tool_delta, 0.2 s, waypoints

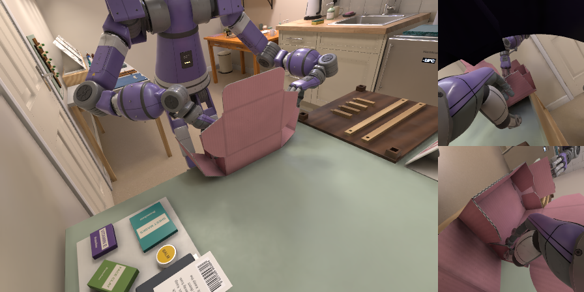R -62 422 579, 9 85 -51, 87 18 45, 0, tips 16 38 124, 25 50 124, 3 50 124, -12 49 120. L 226 402 809, -42 87 -27, 73 50 47, 42, tips 15 -18 124, 21 -75 125, 4 -75 125, -12 -76 122. Base. Camera 1261, -8 56 83, 99 14 0

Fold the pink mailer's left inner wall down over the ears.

R500500502500501500500t502526489i495486493m501492496r500499500 L492476503503501503501t500501500i500500500m500500500r500500500 B500500500
